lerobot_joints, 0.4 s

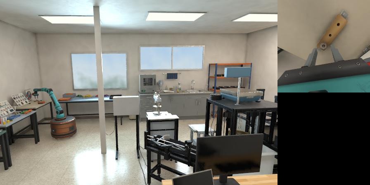R joints 44 25 70 0 85 13, 672 -587 77, 0 0 -100, 84 55 0, 46. Base. Camera -508 4426 897, -33 -93 -16, -94 33 -1
{"j1.pos": 43.9, "j2.pos": 25.2, "j3.pos": 69.9, "j4.pos": 0.1, "j5.pos": 84.7, "j6.pos": 12.9, "grip.pos": 41, "forward.pos": 0.0, "left.pos": 0.0, "turn_left.pos": 0.0}

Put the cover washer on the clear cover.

{"j1.pos": 43.9, "j2.pos": 25.4, "j3.pos": 72.0, "j4.pos": 0.1, "j5.pos": 82.3, "j6.pos": 12.8, "grip.pos": 41, "forward.pos": 0.0, "left.pos": 0.0, "turn_left.pos": 0.0}
